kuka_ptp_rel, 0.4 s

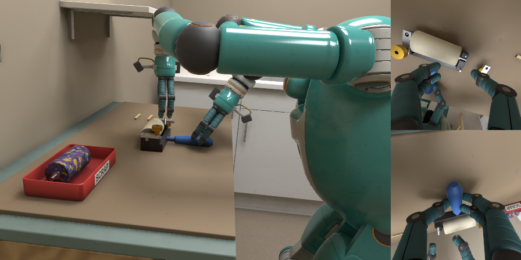R joints 111 28 -91 121 52 -77 33, 397 93 35, 51 24 -83, -11 97 21, 18, tips 0 -19 145, 12 18 146, -12 14 144. L joints 97 40 -62 86 -92 100 2, 510 58 92, -1 1 -100, 43 -90 -1, 57, tips 0 38 146, 12 -37 147, -12 -37 147. Torso joints 452. Base. Camera 254 934 309, 17 -94 -29, -98 -20 7

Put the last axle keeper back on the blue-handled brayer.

R: GRIP(3.1)
L: PTP_REL {A1 1.62, A2 -4.98, A3 -0.33, A4 -4.78, A5 -1.10, A6 -0.24, A7 37.63}
L: GRIP(57.8)
